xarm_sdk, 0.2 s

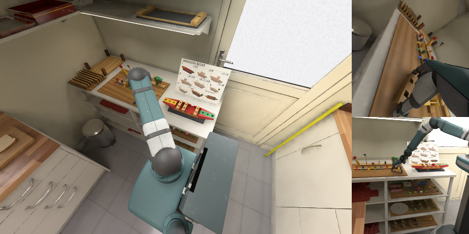R 547 -448 848, -9 -15 -99, 86 -50 0, 71, tips 15 -12 123, 16 104 124, 6 44 74. Base. Head -65 55. Camera -29 107 1671, 24 -52 -82, -91 -42 0
arm.set_servo_cartesian([546.6, -447.7, 848.4, -179.8, 9.8, 59.8])
arm.set_gripper_position(624)
arm.move_thumb(15.4, -11.8, 122.9)
arm.move_index(15.7, 103.6, 124.5)
arm.move_middle(6.4, 43.7, 74.5)
base.move(0.0, 0.0, 0.0)
head.move(-65.0, 55.1)

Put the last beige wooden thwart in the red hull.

arm.set_servo_cartesian([543.8, -448.2, 848.4, -180.2, 10.1, 59.7])
arm.set_gripper_position(626)
arm.move_thumb(15.4, -12.0, 122.9)
arm.move_index(15.9, 105.3, 123.6)
arm.move_middle(6.3, 43.1, 74.0)
base.move(-0.1, 0.0, 0.0)
